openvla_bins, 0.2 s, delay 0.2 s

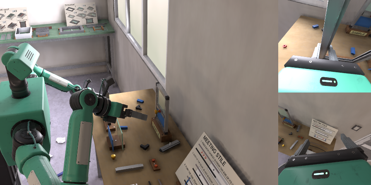R -21 84 1094, 76 27 59, 61 3 -79, 110. L -258 38 2172, 87 26 42, 26 48 -84, 27. Base. Camera 1253, -1 -87 -50

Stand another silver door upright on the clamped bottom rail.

128 128 128 128 128 128 255 128 128 128 128 129 128 40 128 128 128
